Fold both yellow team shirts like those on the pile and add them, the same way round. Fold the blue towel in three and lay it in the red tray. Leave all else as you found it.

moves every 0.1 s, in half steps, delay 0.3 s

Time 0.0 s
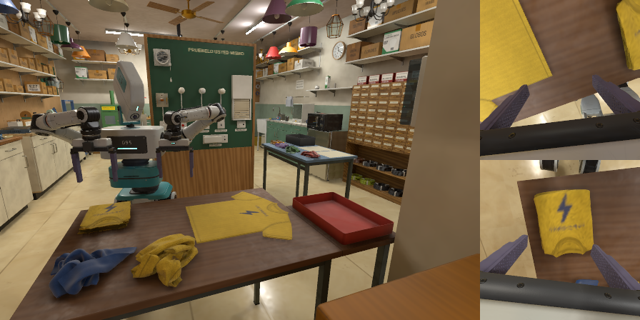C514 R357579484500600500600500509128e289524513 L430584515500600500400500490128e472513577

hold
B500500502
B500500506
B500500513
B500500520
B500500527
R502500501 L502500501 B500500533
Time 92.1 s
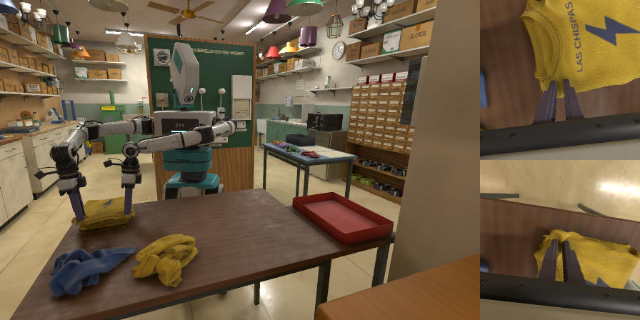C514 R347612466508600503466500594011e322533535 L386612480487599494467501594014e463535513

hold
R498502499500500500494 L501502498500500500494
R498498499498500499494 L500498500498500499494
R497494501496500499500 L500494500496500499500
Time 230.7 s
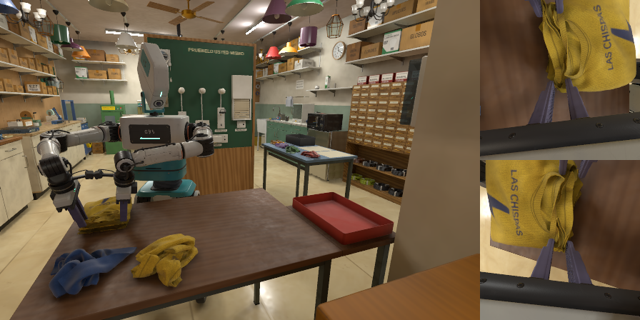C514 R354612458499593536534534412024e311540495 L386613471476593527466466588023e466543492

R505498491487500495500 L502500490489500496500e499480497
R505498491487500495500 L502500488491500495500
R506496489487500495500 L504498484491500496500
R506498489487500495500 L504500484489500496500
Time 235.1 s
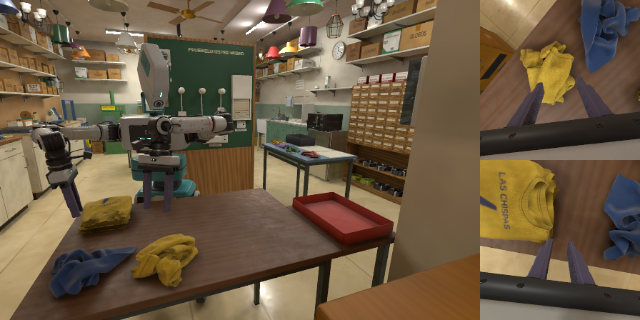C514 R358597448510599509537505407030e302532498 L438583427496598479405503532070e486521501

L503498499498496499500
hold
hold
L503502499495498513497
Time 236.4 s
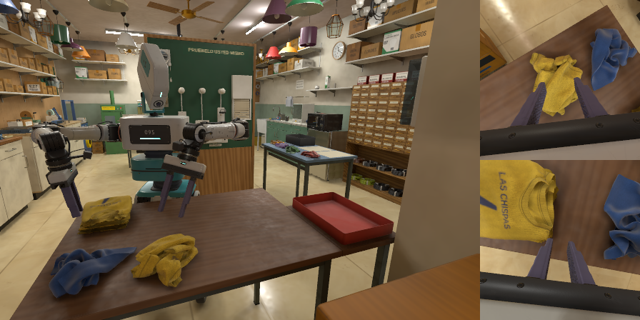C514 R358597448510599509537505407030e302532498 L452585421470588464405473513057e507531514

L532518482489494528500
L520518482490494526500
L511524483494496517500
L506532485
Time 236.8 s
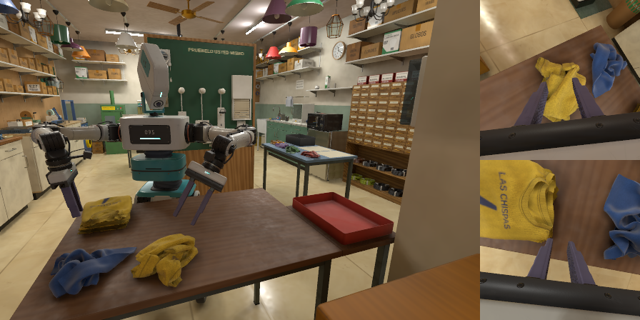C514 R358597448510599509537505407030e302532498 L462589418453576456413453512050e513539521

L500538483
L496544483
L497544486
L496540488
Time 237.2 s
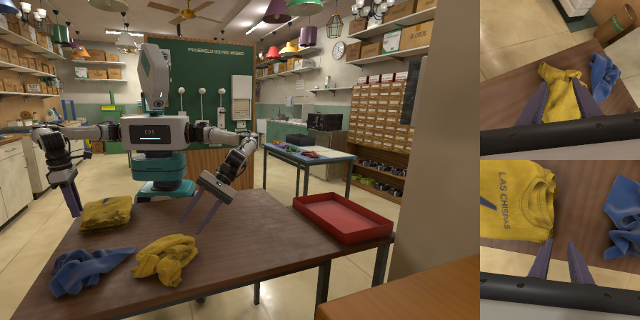C514 R358597448510599509537505407030e302532498 L464595414446570452417445512050e513544520

L497530490
L498520493
L500510496
L501502498
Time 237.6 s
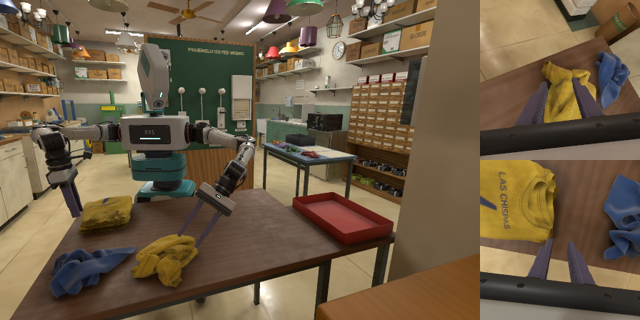C514 R358597448509599509537505407030e302532498 L463604411446570452417445512050e510548517

hold
hold
L492506499
L484512498500500500496
L475514497
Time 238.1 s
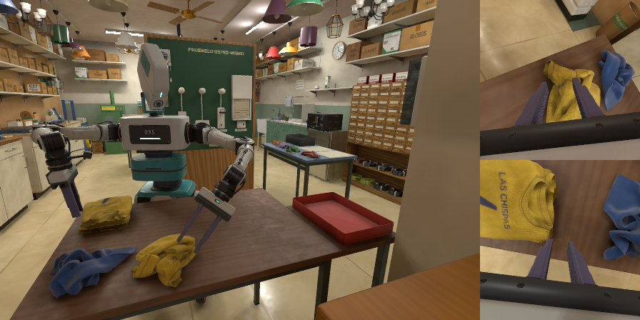C514 R358597448510599509537505407030e302532498 L463606410447570452417445512050e509549517

L473514498e493498491
L472510500
L474504501
L473502503
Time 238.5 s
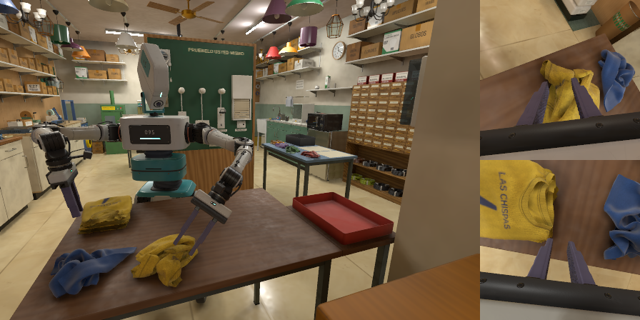C514 R358597448509599509537505407030e302532498 L458609410447570452417445512046e508550515

L475500504
L480500503
L486500503
hold
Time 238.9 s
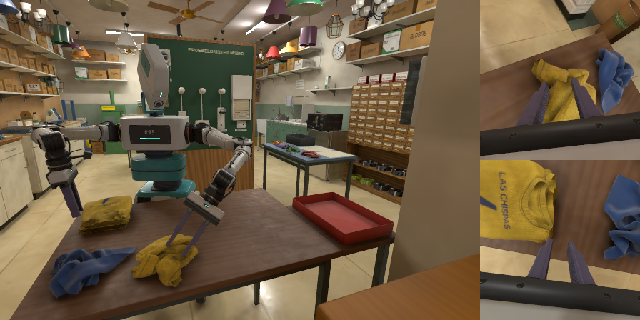C514 R358597448510599509537505407030e302532498 L453609410447570452417445512046e507549514

L497500501500500500497
hold
hold
hold
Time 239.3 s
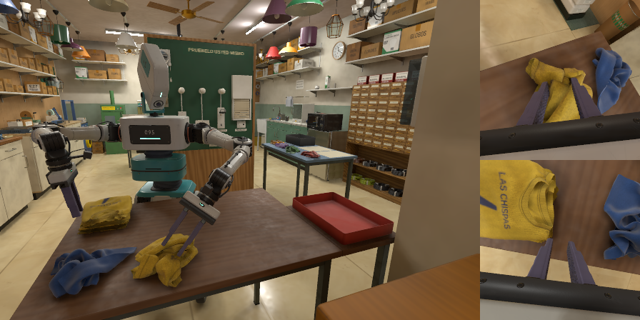C514 R358597448510599509537505407030e302532498 L451609411447570452417445512046e507549514

hold
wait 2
L503502499500500500490
L503504499500500500490
L503506499500500500490
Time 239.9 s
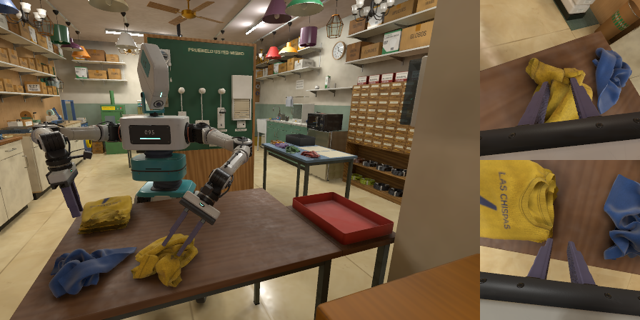C514 R358597448510599509537505407030e302532498 L451609411447570452417445512043e507549514

L504504500500500500490
L505504498499500502492
L505504498499500502490
L503504497500500500490
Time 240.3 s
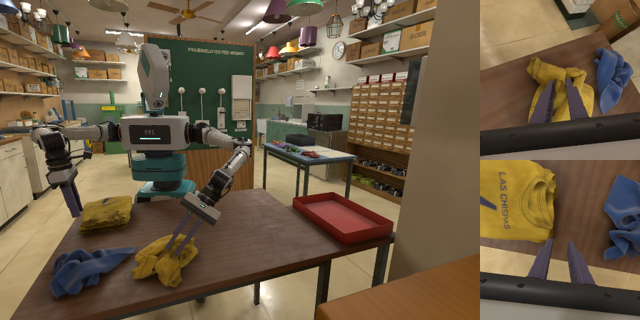C514 R358597448510599509537505407030e302532498 L451610411447570452417445512023e507550514

L504504500
L504504500
L505504498500500500494
L503502499500500500494
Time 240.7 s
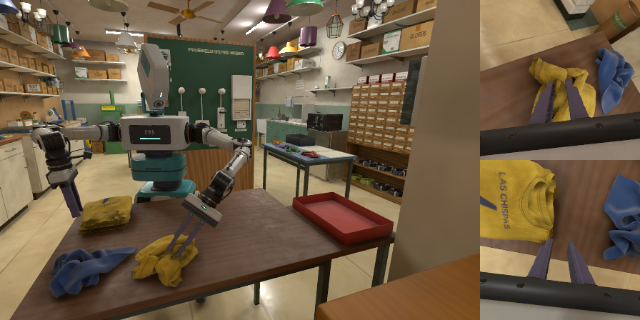C514 R358597448510599509537505407030e302532498 L452611410446569452418445512013e507551514

L500502500
hold
hold
hold
hold
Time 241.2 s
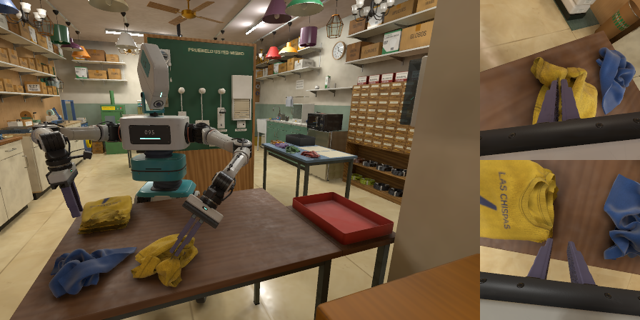C514 R358597448510599509537505407030e302532498 L453612410446569452418445512006e506551514

hold
L502490501
L502478501
L502460501
L502448501
L506442502e509470505
L506442502e507468503
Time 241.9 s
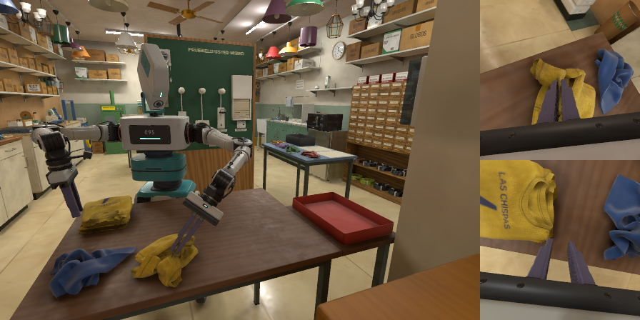C514 R358597448510599509537505407030e302532498 L453607410446569452418445512006e507549515

L507440509497500497500
L509438516492498493500
L511430528489498489500
R500500500 L511426538489498489500
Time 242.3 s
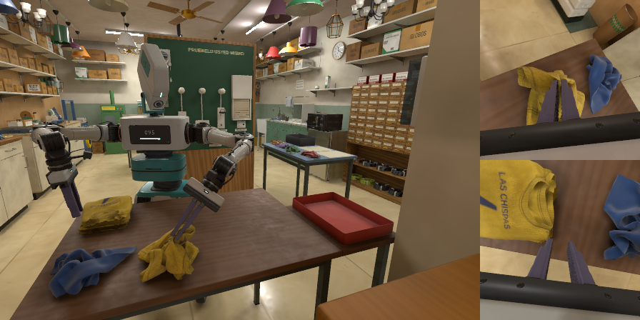C514 R358598448510599509537505407030e302532498 L454596411447569452417445512006e509544516

L511424545491498490500
L510428547491498490500
L508434546488498491500e527476547
L508444541488496491500e522478543
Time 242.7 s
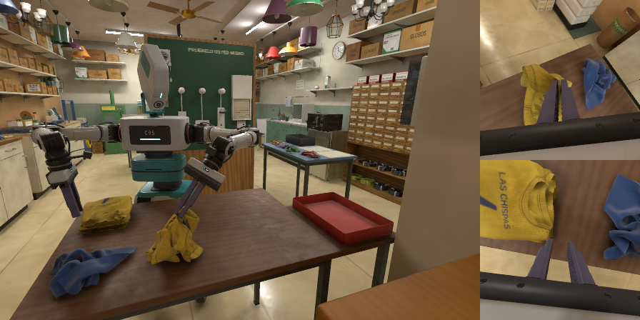C514 R358597448510599509537505407030e302533498 L457579419454569444413454515006e517536526

L508458531491498490500
L506474519493498491500
L502486507495498496500
L501494503
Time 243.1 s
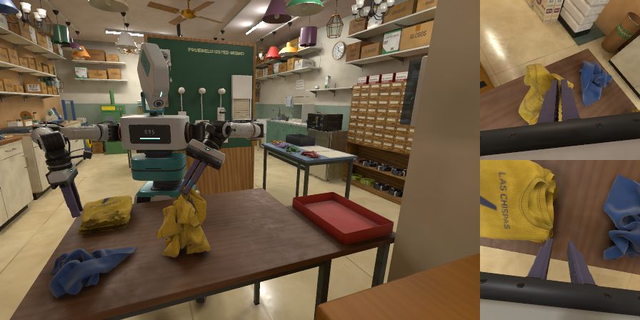C514 R358598448509599509537505407030e302532498 L459566428461567438409462516006e522532535

hold
hold
hold
hold
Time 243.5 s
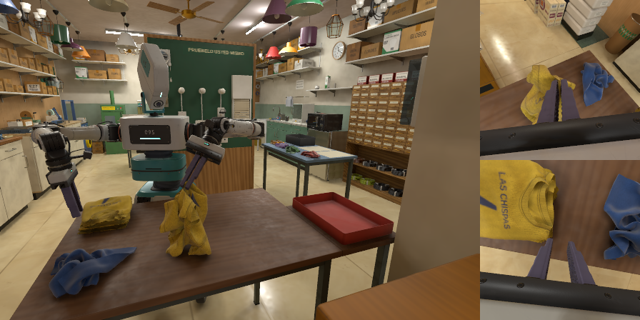C514 R358598448510599509537505407030e302532498 L459565429462567436408464516006e522531536

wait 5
R506498502502504488503 L500492504496500499500
R512494507502508477505 L503480510493502497500
R517490513504510474500 L506464517493502497500
R523484517504508472506 L509452527493500497500
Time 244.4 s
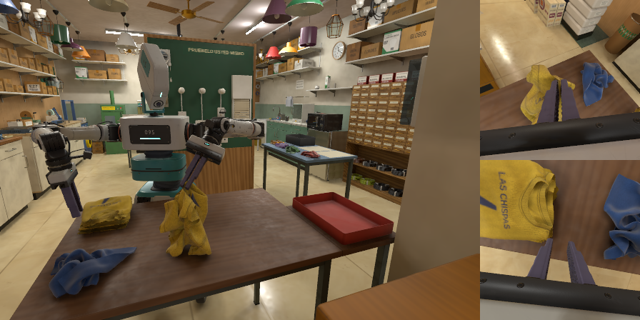C514 R358597448510599509536505407030e301533499 L459565429462567436408464516006e523531536

R528482523504508472500 L513440535493500497500
R531478526504508474503 L513430539493500497500
R536476530504508474500 L512422543494500498500
R537474533504508472500 L513420545494502498500
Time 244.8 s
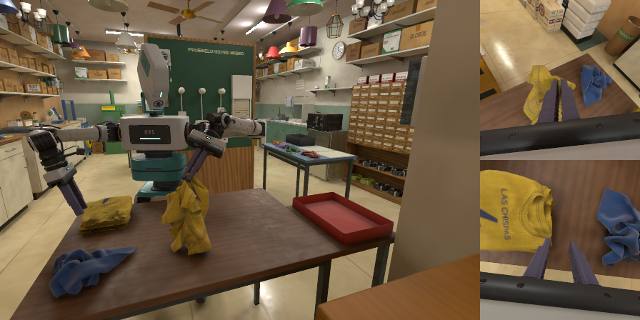C514 R362595451531594511531501405037e293536502 L461556433464563432407467519006e525531542

R538470536504508472500 L515422546493502497500
R541468539504508472505e464510527 L514424548493502497500
R542466541504510472500 L514430548494500498500
R542466541504508472500 L511436545494500498500
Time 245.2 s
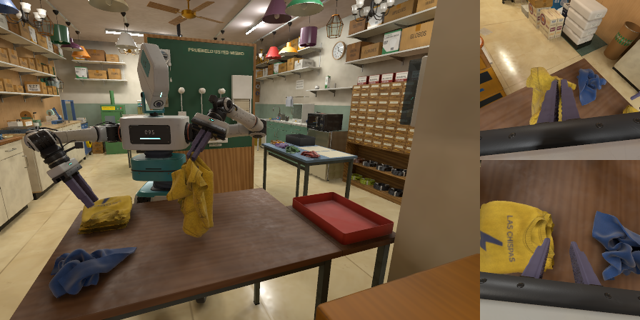C514 R370589458550586510524498403040e285540507 L464539443464560429407470521006e527530548

R543466540504508472500 L511442545493500497500
R543464540504508472505 L511446545493500497500
R540464541504508472500 L511446551493500497500
R539466538504508472500 L511444555493500495500
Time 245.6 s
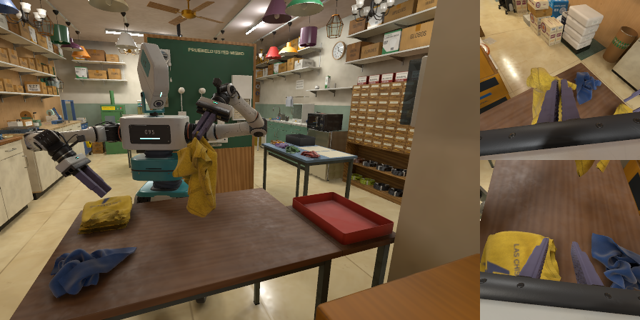C514 R379582466567574508517496402045e279542513 L467524453465557426407472522006e528529553

R538466536504508472500 L511446555495500496500
R535468532504508472505 L509448555494500498500
R531472531504508474500 L510450553493500497500
R528472528504508474500 L509454550493500495500
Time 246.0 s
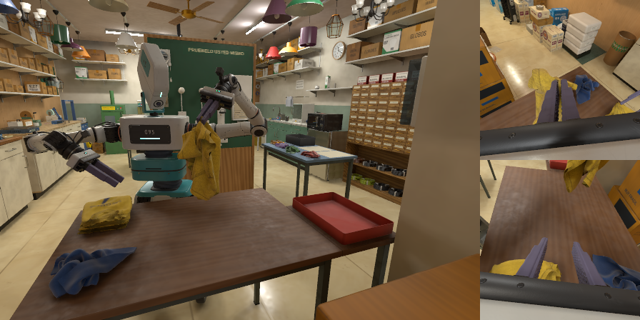C514 R388574475581558505510496401050e274546518 L469512465467554422406476524006e528529556

R524476522504508472500 L508462546493500495500
R520480516502508471505 L506468536494500498500
R513482511502508471500 L505476526494500498500
R509486505504508474500 L503484516493500497500
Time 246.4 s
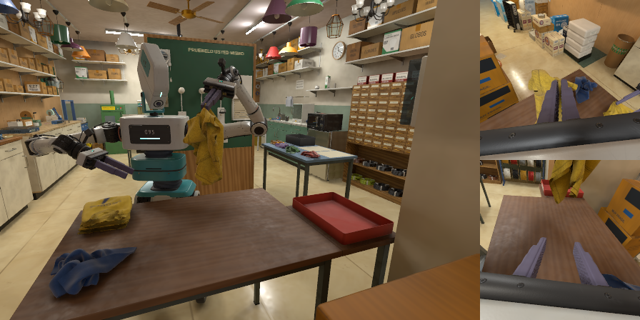C514 R394568481592540501502497400055e271551523 L471502476468550420405480525006e528528558

R506494502502504484500 L502492507
hold
hold
hold
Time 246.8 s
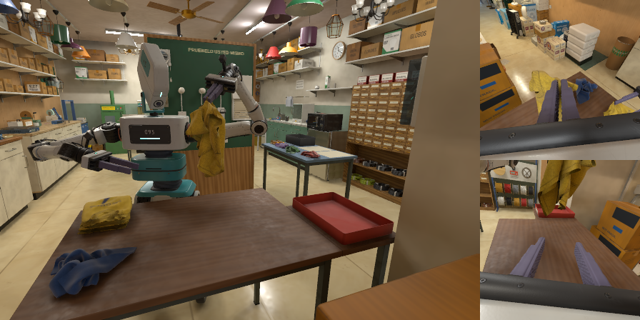C514 R397565483598522496496500400060e269558528 L472497481470547417405483525006e529528559

hold
hold
hold
hold
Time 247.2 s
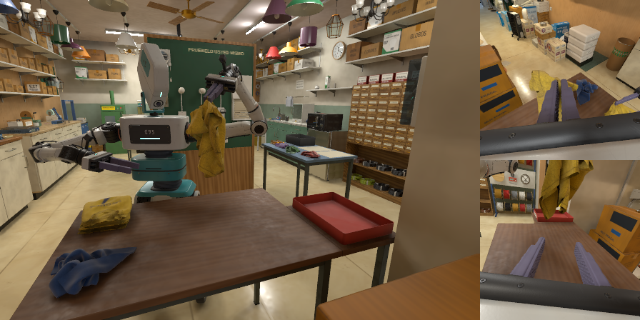C514 R397565483598521496496499400060e269558528 L472497481470547417405483525006e529528559

hold
hold
hold
hold
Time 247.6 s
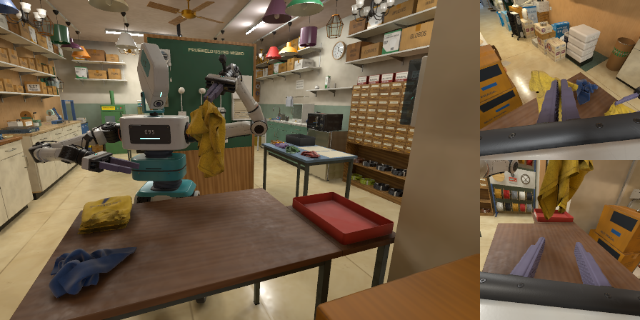C514 R397565483598521496496499400060e269558528 L472497481470547417405483525006e529528559

hold
hold
hold
hold
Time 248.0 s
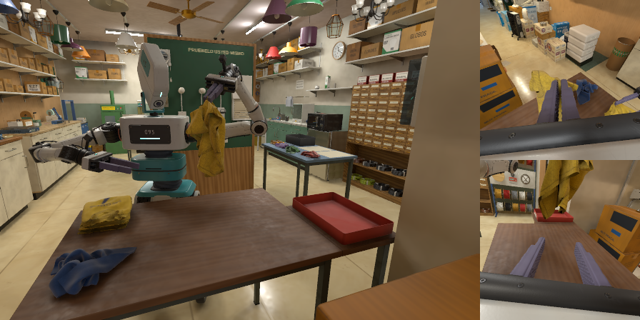C514 R397565483598521496496499400060e269558528 L472497481470547417405483525006e529528559

hold
hold
hold
hold
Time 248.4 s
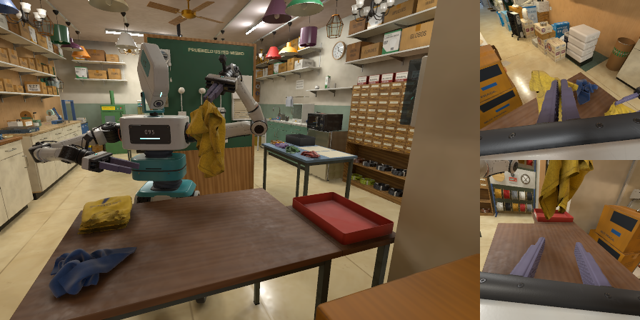C514 R397565483598521496496499400060e269558528 L472497481470547417405483525006e529528559

hold
hold
hold
hold
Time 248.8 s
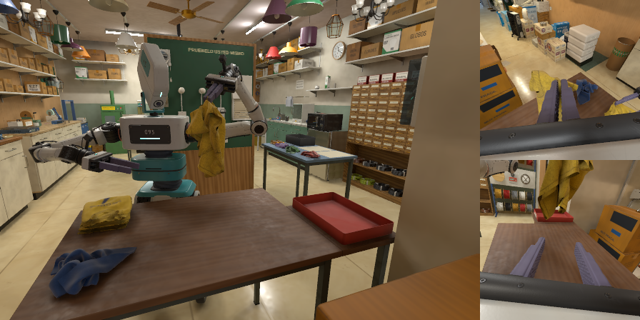C514 R397565483598521496496499400060e269558528 L472497481470547417405483525006e529528559

hold
hold
L498502499501500498500
L496508500507502494500e497486497
R497500501 L490516498514506490500
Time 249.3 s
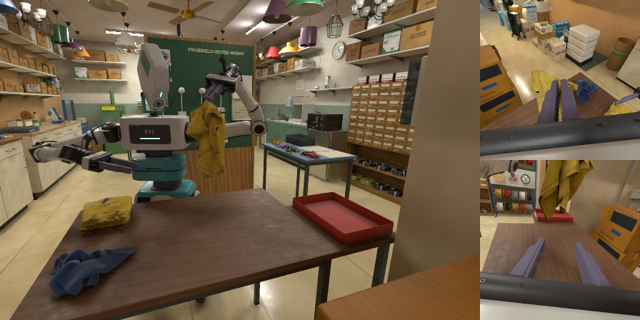C514 R397565483598521496496499400060e269558528 L472497481470547417405483525006e529528559

L484526496517508489500
R495500502 L478540492519508488500
R495500502 L470550489519506488500
R495500502 L466556487518506487500
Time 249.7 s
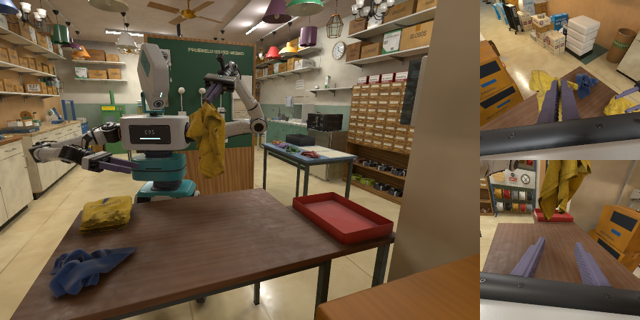C514 R397565483598521496496499400060e269558528 L470501481470556423405486528006e528524557

R494500504 L465562485517506489500
R494500504 L465568485517508489500
R495500502 L464570487518508487500
R495500502 L466570487518508487500
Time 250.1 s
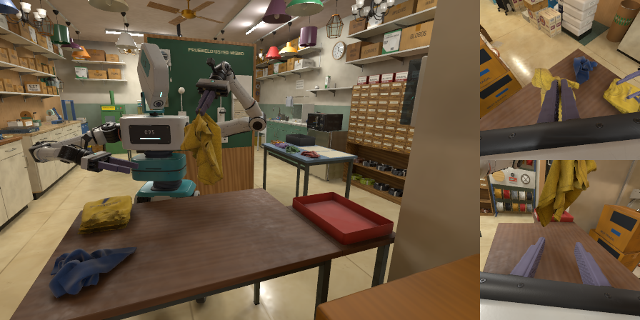C514 R396565484598521496496499400060e268558529 L463513478472568433405491530006e526521551

R495500502 L470570489519506488500
R495500502 L475568493519506490500e489492477
Re497492503 L482564496517508489500e490494481
L492558499515508489500e494500483
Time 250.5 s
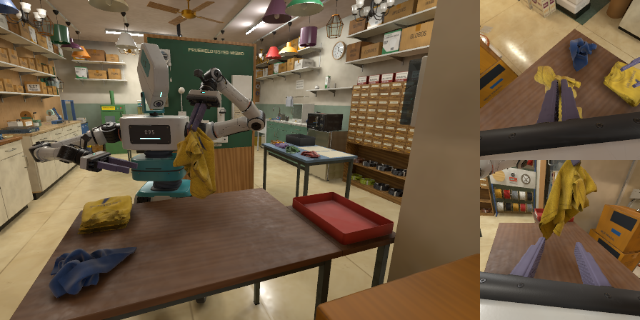C514 R394565485598521496496499400060e267558530 L456528475475579444406495535006e524520544

R502502501 L507558505509504493500e504514501
R504506501 L524556509
R509508505 L539554515
R511510506 L547552518
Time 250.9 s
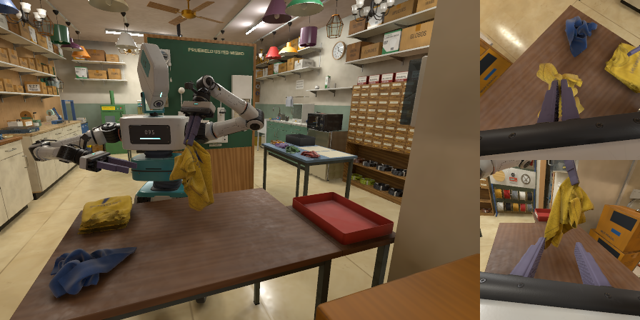C514 R394565485598521496496499400060e267557531 L454542475479587454408498538006e523520542

R509508504 L541542515
R506506500 L532528512
L517514506
R500502500
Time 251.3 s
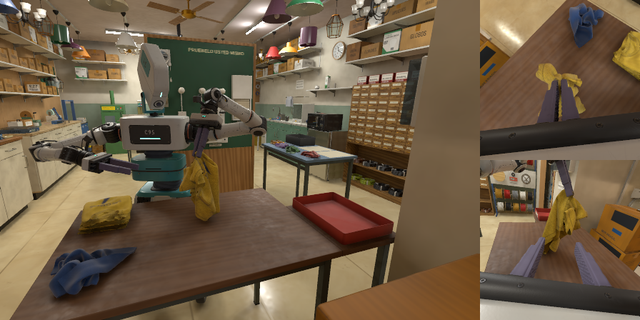C514 R396567486598521496496499400060e268558530 L463553478479586454408498538006e528529552

L500500500503500499500
hold
hold
hold
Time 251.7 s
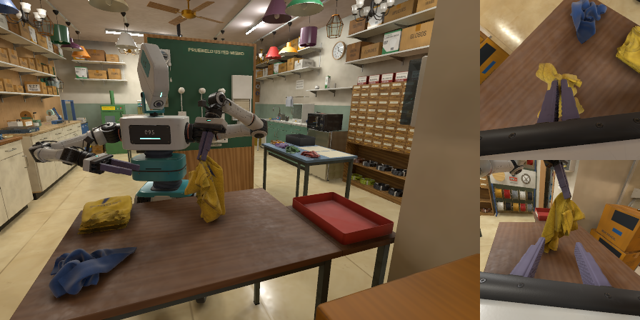C514 R396567486598521496496499400060e268558530 L465555479479587455408498539006e528531555

hold
hold
hold
hold
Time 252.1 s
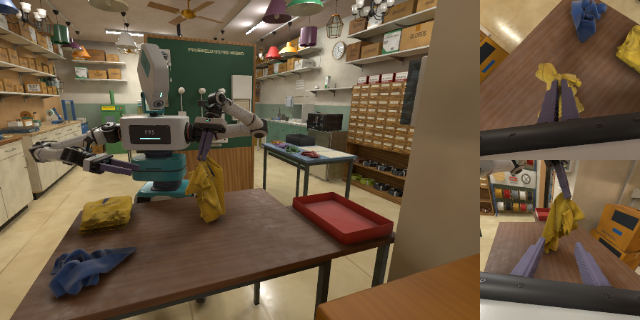C514 R396567486598521496496499400060e268558530 L465555479479587455408498538006e528531554

hold
hold
hold
hold
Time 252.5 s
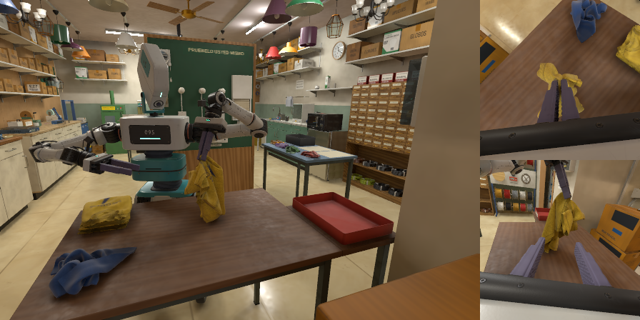C514 R396567486598521496496499400060e268558530 L465555479479587455408498538006e528531554

hold
R500500500502500501500 L500502500
R502504501501500509500 L506506502500504500500
R506506500500500517500 L511512506503508499500
R515508501501500520500 L522520510503510499500
R521510501501500520500 L530530516503510497500
R527512502501498520500 L540540519503508497500
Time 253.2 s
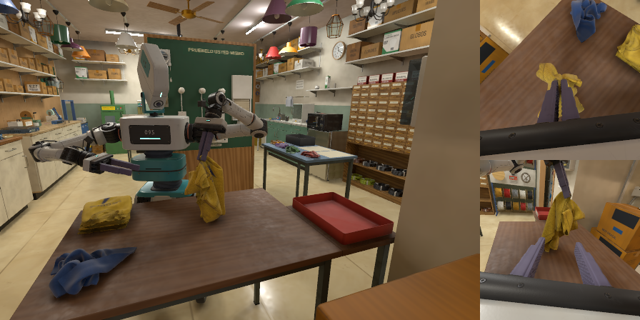C514 R397568486597525496496500400060e268555528 L466556479478587456408498540006e529532556

R532512499499498519500 L545546521503508497500
R537514499499500521500 L553552524503510499500
R538514501500500522500 L559558526503510499500
R542514501501500520500 L562560528503508497500
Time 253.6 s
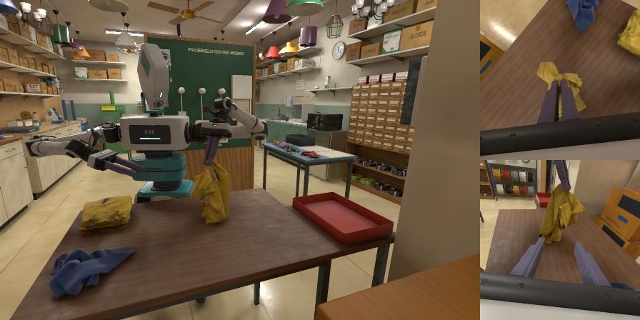C514 R402570486592539497497500400060e273548519 L473563482477588459411498546006e530537565

R543514499501500520500 L563562530503508497500
R542514501501500520500 L566564529503508497500e490530560
R542514501499500519500e560452460 L566564529503510497500
R542514501499498521500e561454463 L562562528503510497500
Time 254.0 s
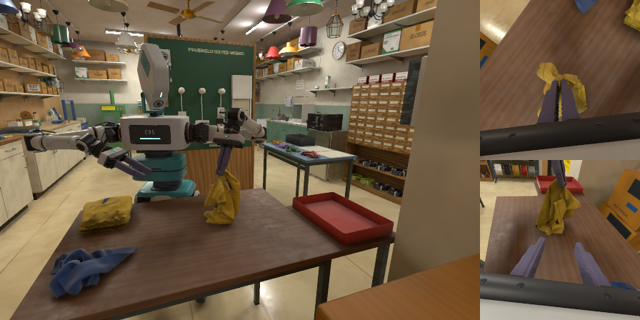C514 R409573486586551498498500400060e280542512 L484574487475589462415498552006e530542576

R540512502500498522500 L560558529503508497500
R536512501501500520500 L557554525503508497500
R532512499499500519500 L551550523503510497500e492512521
R525510501499500519500 L542542520503510497500
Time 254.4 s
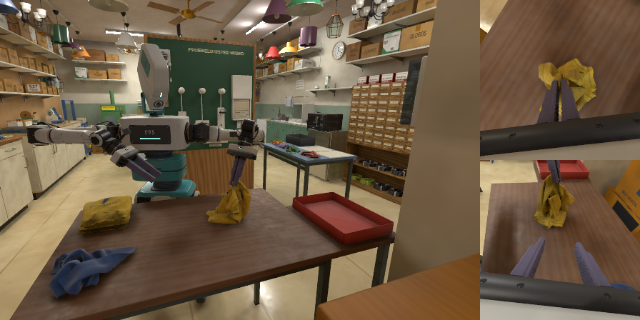C514 R420576486576565499499500400060e297531501 L500589494474591467419498558006e527547590

R521508501501500520500 L534534517503508497500
R513506500501500520500 L524524511503508497500
R506506500499498519500 L514514507503508497500
L507506505
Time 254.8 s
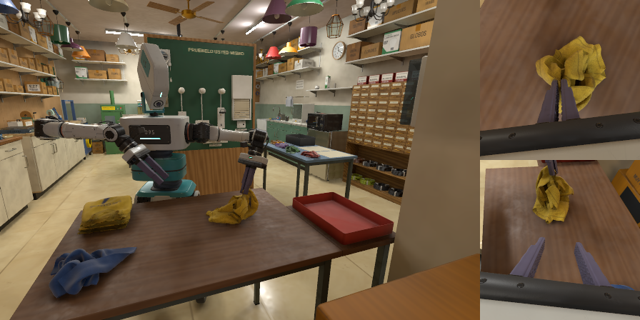C514 R426579486566575499499500400060e309524497 L510600499473592471423498564006e525549593

L502502501501502498500
hold
R500500500
hold
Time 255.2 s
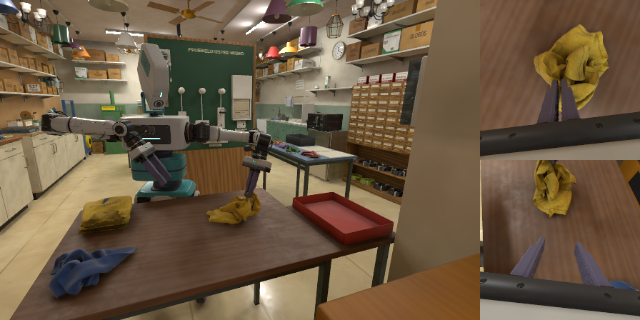C514 R428580486558582500500500400060e314521496 L513603501473593473426498567006e525549593

hold
R504504500500502504500
R513508500501506509497
R525514501500506511500
R537520503500506511500
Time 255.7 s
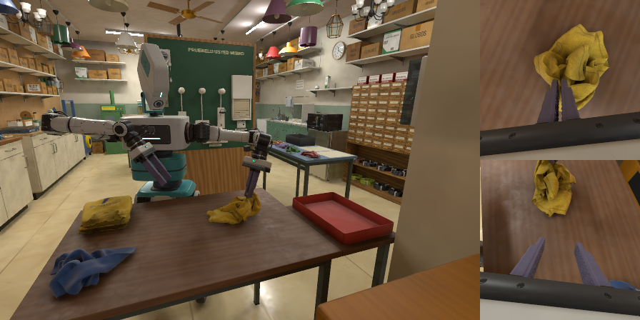C514 R428580486558582500500500400060e315521496 L513602501473593474426498568006e526548593

R550524504502506511500
R561530503500508511500
R569534504500508511497
R571534505500506511496
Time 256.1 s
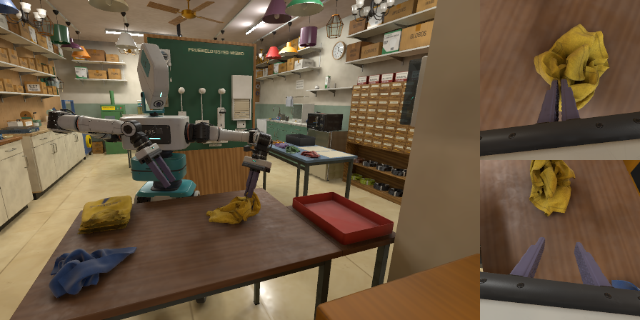C514 R434583487551586498495501400058e328519495 L513602501473593474426498568006e526548593

R569534504501506509500
R567534504501508509500
R556526504499506508500
R533514504498504506500
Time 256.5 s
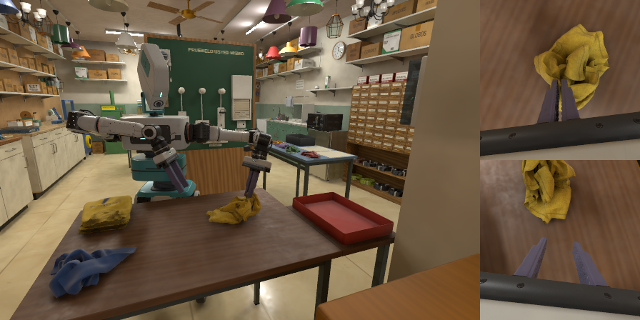C514 R449591488542590497490501400053e348521496 L513602501473593474426498568006e526548593

hold
hold
hold
hold
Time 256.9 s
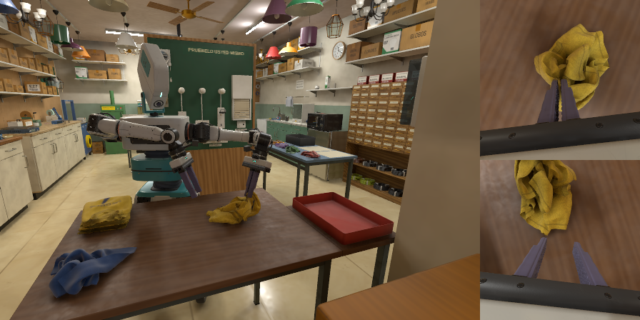C514 R459595489537593495486501401053e359523499 L513603501473593474426498568006e526548593

hold
R499500497 L499500497 B500500501
R497500497 L497500497 B500500503
R497502497 L498500495500502500500 B500500505
R494500498500502500500 L496500494 B500500508
